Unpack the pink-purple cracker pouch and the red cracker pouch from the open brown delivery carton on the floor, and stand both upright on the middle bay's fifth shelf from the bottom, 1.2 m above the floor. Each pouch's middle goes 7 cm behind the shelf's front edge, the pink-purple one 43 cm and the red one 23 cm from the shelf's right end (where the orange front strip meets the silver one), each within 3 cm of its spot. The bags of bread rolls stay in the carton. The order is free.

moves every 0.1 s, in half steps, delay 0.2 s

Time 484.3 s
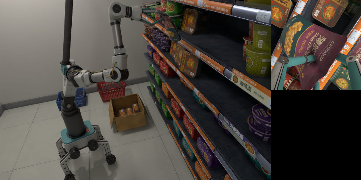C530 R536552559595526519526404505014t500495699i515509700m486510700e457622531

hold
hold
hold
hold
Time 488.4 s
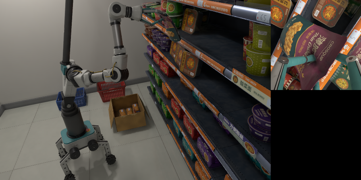C530 R536552559595526519526404505014t500495699i515509700m486510700e457622531

hold
hold
hold
hold
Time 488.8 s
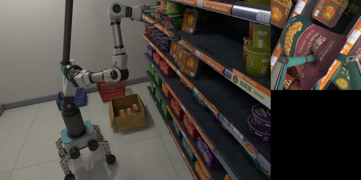C530 R536552559595526519526404505014t500495699i515509700m486510700e457622531

hold
hold
hold
hold
hold
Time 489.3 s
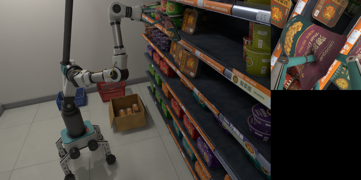C530 R536552559595526519526404505014t500495699i515509700m486510700e457622531

hold
hold
hold
hold
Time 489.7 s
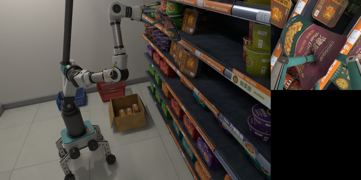C530 R536552559595526519526404505014t500495699i515509700m486510700e457622531

hold
hold
hold
hold
hold
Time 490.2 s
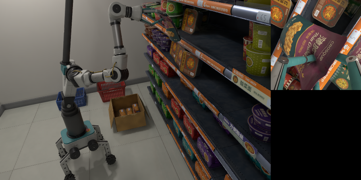C530 R536552559595526519526404505014t500495699i515509700m486510700e457622531

hold
R516496504
R539496507
R563496509499500502500
R576496511
R580494511499500502500
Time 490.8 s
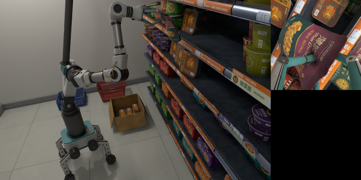C530 R540552559595526519526404505014t500495699i515509700m486510700e458621533

R583496510499502502500e508482527
R580498511499502502500e509480530
R574502510500502504500
R561504509499500506500
